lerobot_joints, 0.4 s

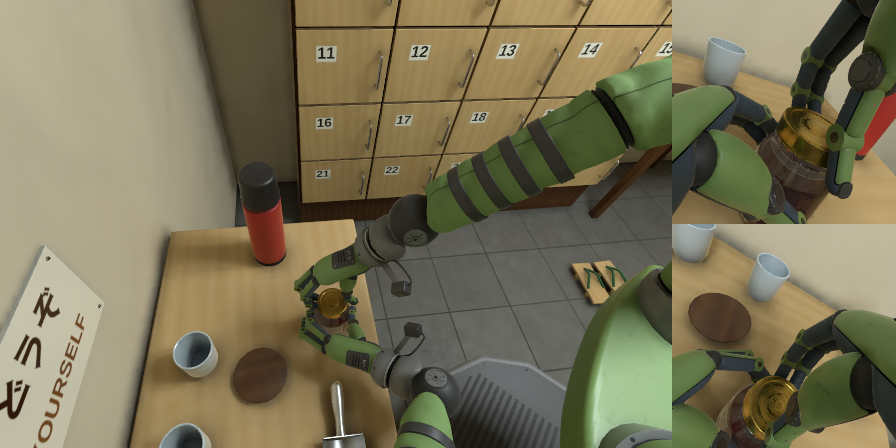R joints -50 58 -19 93 12 6 -13, 598 207 96, 0 0 -100, 77 64 0, 58, tips 13 5 146, 23 79 144, 5 77 144. L joints 65 78 50 136 -11 -75 -15, 600 207 32, 69 -50 -53, -65 -74 -14, 69, tips 14 3 147, 23 -80 144, 6 -82 145. Torso joints 477. Camera 434 467 720, 35 -51 -78, -79 -61 5
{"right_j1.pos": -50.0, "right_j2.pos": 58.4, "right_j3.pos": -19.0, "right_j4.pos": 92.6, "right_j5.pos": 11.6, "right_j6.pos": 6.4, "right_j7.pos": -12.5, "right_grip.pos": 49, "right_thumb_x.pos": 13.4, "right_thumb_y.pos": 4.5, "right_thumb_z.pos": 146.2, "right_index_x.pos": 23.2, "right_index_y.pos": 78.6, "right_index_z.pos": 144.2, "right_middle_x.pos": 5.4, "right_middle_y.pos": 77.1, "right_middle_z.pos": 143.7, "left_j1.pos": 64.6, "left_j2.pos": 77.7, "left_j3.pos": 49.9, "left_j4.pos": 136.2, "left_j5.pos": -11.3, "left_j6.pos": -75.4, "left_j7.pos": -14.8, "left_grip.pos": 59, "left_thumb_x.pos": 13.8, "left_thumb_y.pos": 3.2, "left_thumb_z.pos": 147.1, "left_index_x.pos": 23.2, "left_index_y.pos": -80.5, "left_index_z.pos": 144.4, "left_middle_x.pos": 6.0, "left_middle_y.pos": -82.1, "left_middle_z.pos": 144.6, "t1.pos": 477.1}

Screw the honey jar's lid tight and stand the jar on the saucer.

{"right_j1.pos": -59.5, "right_j2.pos": 62.2, "right_j3.pos": -29.7, "right_j4.pos": 93.2, "right_j5.pos": 18.2, "right_j6.pos": 6.3, "right_j7.pos": -2.1, "right_grip.pos": 36, "right_thumb_x.pos": 20.6, "right_thumb_y.pos": 43.5, "right_thumb_z.pos": 147.0, "right_index_x.pos": 20.9, "right_index_y.pos": 52.7, "right_index_z.pos": 137.2, "right_middle_x.pos": 5.2, "right_middle_y.pos": 64.2, "right_middle_z.pos": 139.8, "left_j1.pos": 64.5, "left_j2.pos": 77.6, "left_j3.pos": 50.1, "left_j4.pos": 136.3, "left_j5.pos": -10.9, "left_j6.pos": -75.5, "left_j7.pos": -14.8, "left_grip.pos": 46, "left_thumb_x.pos": 17.2, "left_thumb_y.pos": -24.8, "left_thumb_z.pos": 150.0, "left_index_x.pos": 20.6, "left_index_y.pos": -56.6, "left_index_z.pos": 138.7, "left_middle_x.pos": 6.1, "left_middle_y.pos": -69.3, "left_middle_z.pos": 141.1, "t1.pos": 476.8}
